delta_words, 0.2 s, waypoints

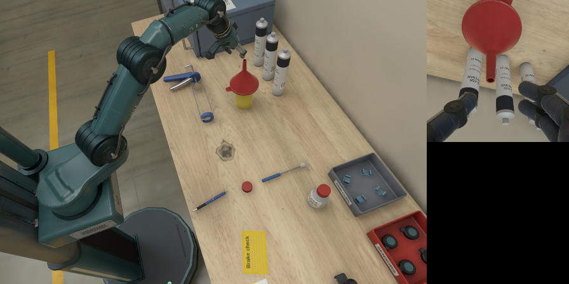R 26 610 722, 31 90 30, -70 1 71, 36, tips 0 -26 122, 10 25 123, -10 25 123. Camera 1784, -7 85 52, 100 8 0

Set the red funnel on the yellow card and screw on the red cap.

R right 14 down 16 away 10 tipaway 0 open 5t500499500i500502500m500502500
